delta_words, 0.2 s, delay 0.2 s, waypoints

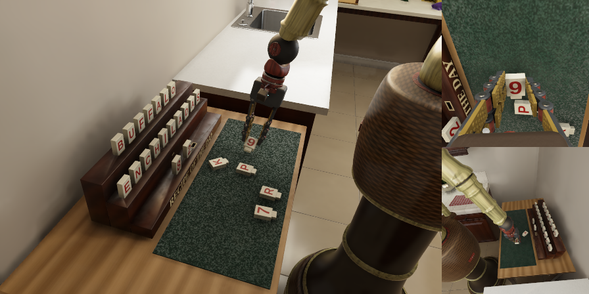R 132 577 837, -18 98 -8, 92 14 -37, 33. Camera 645, 3 60 80, 100 -5 0

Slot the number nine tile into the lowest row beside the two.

R left 1 up 3 tipaway 4 ccw 4 tipleft 1 close 8
